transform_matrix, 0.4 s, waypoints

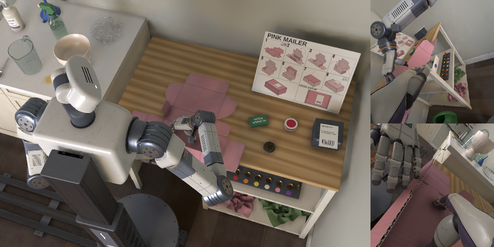R 350 -208 814, 2 2 -100, 18 98 3, 96, tips 15 -13 122, 21 106 124, 4 109 124, -13 107 122, -28 104 102. L 183 -109 809, 8 -16 -98, -43 89 -18, 28, tips 55 -104 74, 27 -141 100, 4 -154 101, -19 -146 97, -42 -126 79. Base. Camera -504 -559 2399, 49 19 -85, 26 -96 -7
right matrix: -0.984 0.179 0.016 0.350 0.180 0.983 0.024 -0.208 -0.012 0.026 -1.000 0.814; gripper: 0.096; thumb: 0.015 -0.013 0.122; index: 0.021 0.106 0.124; middle: 0.004 0.109 0.124; ring: -0.013 0.107 0.122; little: -0.028 0.104 0.102
left matrix: -0.901 -0.427 0.081 0.183 -0.434 0.887 -0.155 -0.109 -0.006 -0.175 -0.985 0.809; gripper: 0.028; thumb: 0.055 -0.104 0.074; index: 0.027 -0.141 0.100; middle: 0.004 -0.154 0.101; ring: -0.019 -0.146 0.097; little: -0.042 -0.126 0.079
base: 0.000 0.000 0.000

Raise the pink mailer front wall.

right matrix: -0.984 0.179 0.000 0.348 0.179 0.984 0.017 -0.208 0.003 0.017 -1.000 0.803; gripper: 0.090; thumb: 0.017 -0.008 0.123; middle: 0.005 0.105 0.126
left matrix: -0.931 -0.363 0.041 0.160 -0.365 0.925 -0.106 -0.043 0.000 -0.113 -0.994 0.789; index: 0.027 -0.144 0.096; middle: 0.004 -0.153 0.102; ring: -0.018 -0.145 0.097; little: -0.042 -0.125 0.079
